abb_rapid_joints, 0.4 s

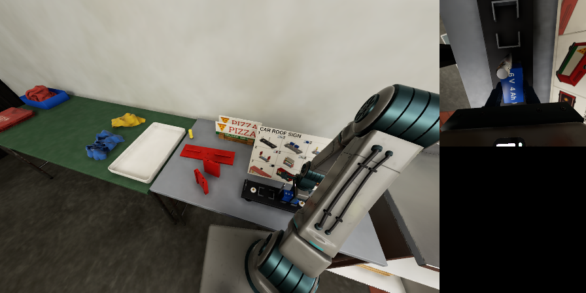R joints 35 31 7 135 -11 14 -98, 366 -166 73, 1 1 -100, 98 -19 1, 41. Torso joints 590. Base. Camera 3 159 781, 68 8 -73, 11 -99 0
MoveAbsJ [35.3,30.9,6.9,135.4,-11.0,13.9,-98.0], vmax, fine, tool0;
g_MoveTo 41.5;
Set_torso [589.8];
Set_base [0.0,0.0,0.0];

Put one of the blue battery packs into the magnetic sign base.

MoveAbsJ [34.8,32.5,6.2,135.4,-11.4,12.3,-97.6], vmax, fine, tool0;
g_MoveTo 31.5;
